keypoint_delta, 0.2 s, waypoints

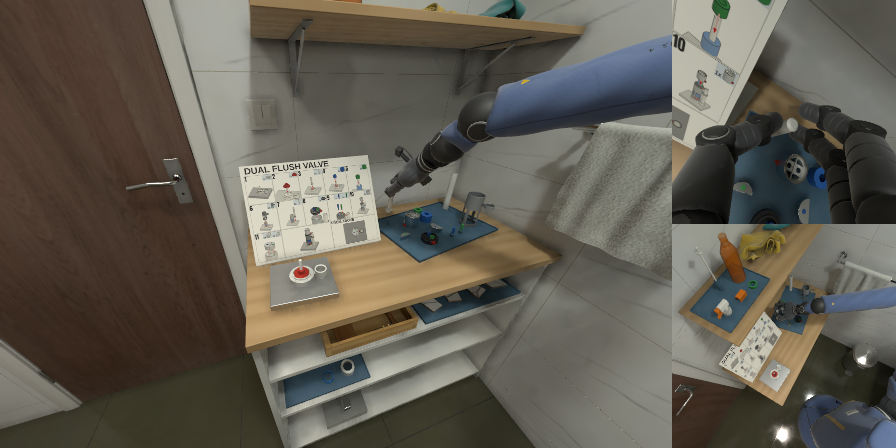R 195 293 732, -26 67 69, 70 -37 62, 12, tips 0 -12 176, 15 26 178, -15 17 181. Base. Head 16 31. Camera 461, 0 51 86, 100 0 0

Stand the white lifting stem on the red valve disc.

R489475467508495509492504494t500509496i500500500m500488496 B500500500
